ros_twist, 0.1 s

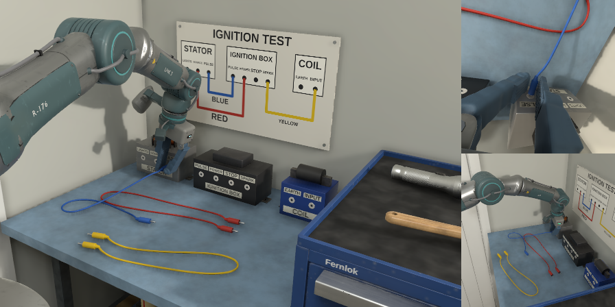R 741 308 850, -1 28 -96, -6 96 28, 16. Base. Camera -113 -529 1351, 76 54 -36, 59 -81 3

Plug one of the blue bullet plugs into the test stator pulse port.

twist: {linear: {x: -0.008, y: 0.007, z: -0.016}, angular: {x: -0.01, y: 0.02, z: -0.05}}
gripper: {position: 0.023}
cmd_vel: {linear: {x: 0.000, y: 0.000}, angular: {z: 0.00}}
